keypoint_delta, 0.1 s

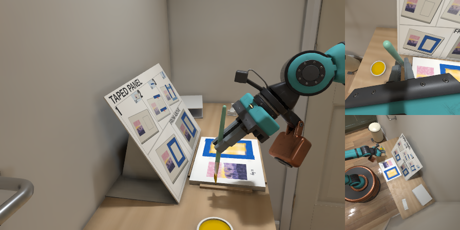R 91 265 497, -74 67 4, -7 -13 99, 10. Camera 409, -2 36 93, 100 6 0

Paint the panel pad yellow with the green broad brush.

R514501561500499538507501519
